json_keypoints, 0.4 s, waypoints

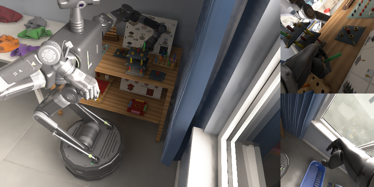R 206 -335 1161, 1 0 -100, 100 8 1, 23, tips 15 20 125, 15 73 125, 7 44 74, -10 40 66, -22 39 59. L 266 585 822, -12 10 -99, 53 85 2, 1, tips 18 -34 106, 19 -57 107, 7 -44 64, -10 -43 57, -22 -41 52. Base. Camera 500 -852 1757, -12 70 -70, 97 24 8
{"right": {"points": [205.6, -334.2, 1281.0, 184.7, -336.6, 1160.9, 227.8, -333.0, 1161.1], "thumb": [14.7, 20.1, 124.8], "index": [15.2, 73.3, 125.5], "middle": [6.6, 43.6, 74.0], "ring": [-10.2, 40.1, 65.7], "little": [-21.6, 39.2, 59.3]}, "left": {"points": [280.2, 573.1, 940.4, 272.0, 593.9, 822.0, 260.7, 575.9, 821.6], "thumb": [17.9, -34.3, 105.8], "index": [19.0, -56.7, 107.4], "middle": [6.6, -44.4, 64.0], "ring": [-10.5, -42.5, 57.3], "little": [-21.6, -40.8, 52.5]}, "base": [0.0, 0.0, 0.000]}

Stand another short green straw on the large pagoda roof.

{"right": {"points": [205.6, -334.5, 1281.0, 184.7, -336.7, 1160.9, 227.9, -333.1, 1161.1], "thumb": [14.6, 20.2, 124.8], "index": [15.1, 73.7, 125.4], "middle": [6.6, 43.6, 74.1], "ring": [-10.3, 40.0, 65.7], "little": [-21.3, 39.2, 59.3]}, "left": {"points": [254.1, 515.4, 1078.6, 264.2, 526.4, 959.1, 253.3, 508.9, 958.4], "thumb": [17.8, -37.1, 104.1], "index": [19.6, -52.9, 105.7], "middle": [6.6, -44.5, 64.0], "ring": [-10.2, -42.0, 57.4], "little": [-21.2, -40.8, 52.4]}, "base": [0.2, -0.1, 0.000]}
